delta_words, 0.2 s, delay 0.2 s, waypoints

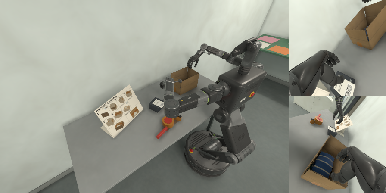R 464 829 1353, -9 99 -5, -88 -10 -47, 50, tips 15 14 124, 21 79 125, 4 79 125, -13 80 122, -28 82 109. L 136 855 1021, -1 99 10, 16 10 -98, 45, tips 15 -17 124, 21 -77 125, 4 -77 125, -13 -78 122, -27 -79 109. Base. Camera 1876, -5 67 74, 100 8 0

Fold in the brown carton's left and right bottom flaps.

R right 3 up 1 away 2 tipaway 0 open 1t500500500i500500500m500500500r500500500l500500500 L right 4 up 3 away 1 tipaway 0 open 1t501499500i500500500m500500500r500500500l500500500 B501501500
